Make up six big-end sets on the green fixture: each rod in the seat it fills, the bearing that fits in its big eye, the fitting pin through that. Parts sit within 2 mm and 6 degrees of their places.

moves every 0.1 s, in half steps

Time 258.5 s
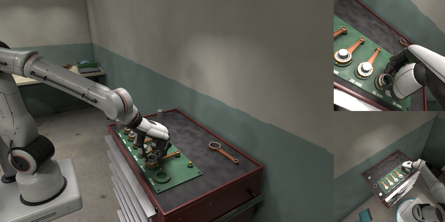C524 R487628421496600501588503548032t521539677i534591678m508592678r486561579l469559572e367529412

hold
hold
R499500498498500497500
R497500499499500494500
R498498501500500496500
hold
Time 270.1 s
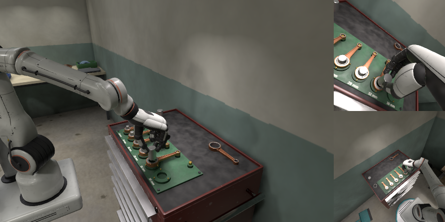C524 R487618420500600502588499548021t522546676i535588678m508588677r486560580l469559572e361530413

R499504498502500499500
R496508498
R497508499502500499500
R500508500
R500510500
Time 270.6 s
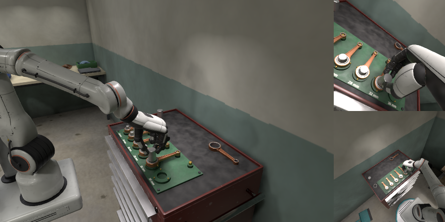C524 R487621420501600503588498548021t522546676i535588678m508588677r485561579l469559572e361530413

R497510499
R497508499
R500508500
R500510500
R500510500
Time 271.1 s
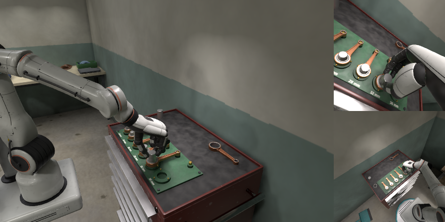C524 R486624420501600503588498548021t522546676i535588678m508588677r485561579l469559572e362530413

R497508499
R497508499
R500508500
R500508500
hold
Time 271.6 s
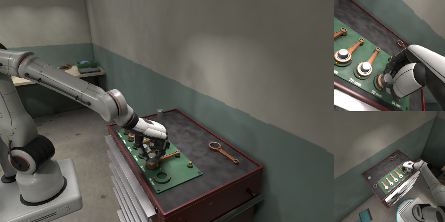C524 R486627420501600503588498548021t522546676i535588678m508588677r485561579l469559572e363529413

hold
hold
R500500500t503526491i496484494m500489495
Rt501509498i499494499m500496499
Rt500499500i500501500m500501500
Rt500499500m500501500
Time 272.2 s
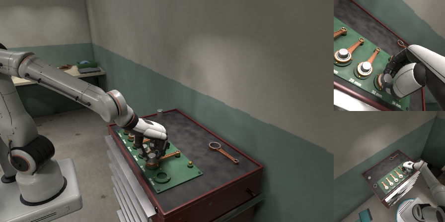C524 R486627420501600503588498548023t522544676i535589678m508589678r485561579l469559572e363529413

Rt500499500i500502500m500502500
Rt500499500i500502500m500502500
Rt500494500i500505500m500506500r500499502l500499502
Rt500493500m500506500r501496504
Rt500495500i499503500m500504500r500498508l501497507
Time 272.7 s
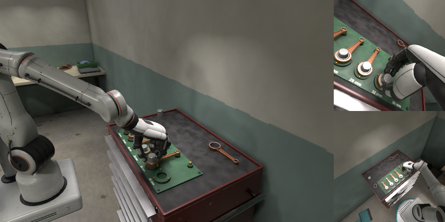C524 R486627420501600503588498548037t521537676i535595678m508596678r486558583l469558574e363529413

Rt500499500m501500500r500499506l501499504
R500494500r500500504l502497505
R500472500498500501500r500500503l501498504
R500450500497500502500r500500503
R500440500r500500503l500500502
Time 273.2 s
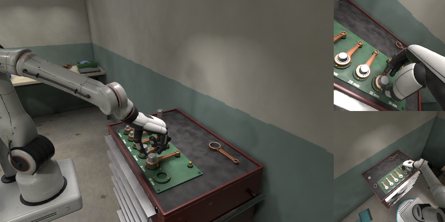C524 R486620420500600501588499548037t521537676i534596678m509595677r486557590l470554582e362530413

R500446500498500501500r500500503l500501502
R500468500r500500503
Rl501501502
hold
hold
hold
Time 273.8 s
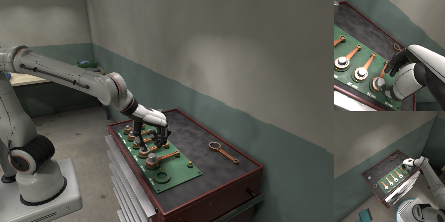C524 R486615420500600501588500548037t521537676i534596678m509595677r486557594l470556585e360530413

B500497500
B500487500
R501500497 B501474500
R503500493501500502500 B501461500
B501451500
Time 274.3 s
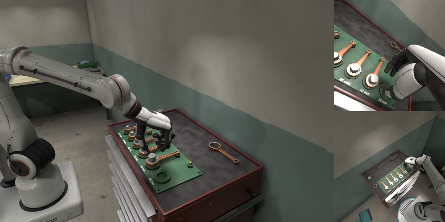C524 R491614412500600500588500548037t521537676i534596678m509595677r486557594l470556585e365530404

B501444500
B501440501
B501439501
B501441500
B502447500
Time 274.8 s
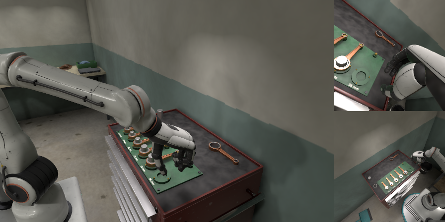C524 R508615383499600501588500548037t521537676i534596678m509595677r486557594l470556585e381530376

B501456500
B501468500
B500481500
hold
hold
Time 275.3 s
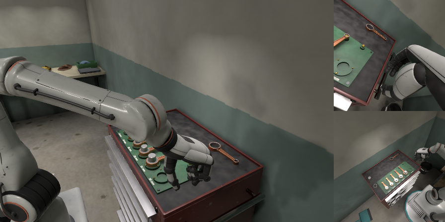C524 R515615370499600501588500548037t521537676i534596678m509595677r486557594l470556585e389530363

hold
hold
R513498518i500498499
R527496540t500504500i500495499m500496500
R542496564i500496500
